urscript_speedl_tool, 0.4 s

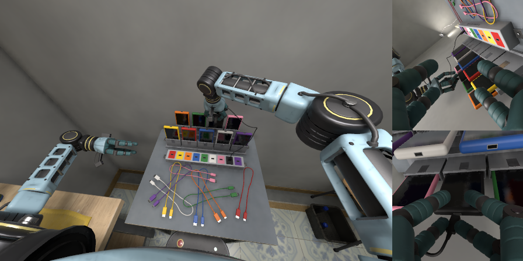R 96 408 464, 23 92 32, -95 14 26, 14, tips 19 -15 131, 19 15 131, -19 3 125, -19 -18 132. L -274 466 314, 98 21 -2, -16 78 61, 42, tips 19 29 131, 19 -29 131, -19 -29 131, -19 29 131. Base. Camera 621, 0 74 67, 100 0 0

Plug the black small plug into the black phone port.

speedl(in_tool([0.001, 0.002, 0.002, -0.01, 0.01, 0.00]), a=5) # right
rq_move(222) # right
set_thumb([0.000, 0.000, 0.000]) # right
set_index([0.000, 0.000, 0.000]) # right
set_middle([0.000, 0.000, 0.000]) # right
set_ring([0.000, 0.000, 0.000]) # right
speedl(in_tool([0.000, 0.000, 0.000, 0.00, 0.00, 0.00]), a=5) # left
rq_move(158) # left
set_thumb([0.000, 0.000, 0.000]) # left
set_index([0.000, 0.000, 0.000]) # left
set_middle([0.000, 0.000, 0.000]) # left
set_ring([0.000, 0.000, 0.000]) # left
set_base([0.000, 0.000, 0.000])
